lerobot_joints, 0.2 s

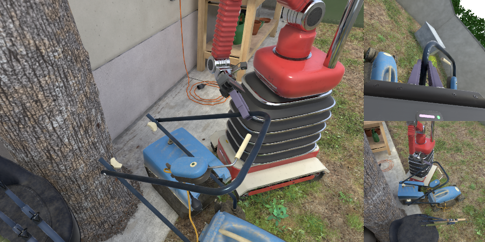R joints -8 47 126 -86 -73 -37, 409 320 788, -5 96 -29, 71 23 67, 20. Camera 805 917 1348, -19 -74 -65, -96 26 -2
{"j1.pos": -8.3, "j2.pos": 47.0, "j3.pos": 126.4, "j4.pos": -86.5, "j5.pos": -72.8, "j6.pos": -37.1, "grip.pos": 15}

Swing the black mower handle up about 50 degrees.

{"j1.pos": -7.5, "j2.pos": 46.7, "j3.pos": 126.2, "j4.pos": -87.0, "j5.pos": -75.2, "j6.pos": -34.9, "grip.pos": 0}
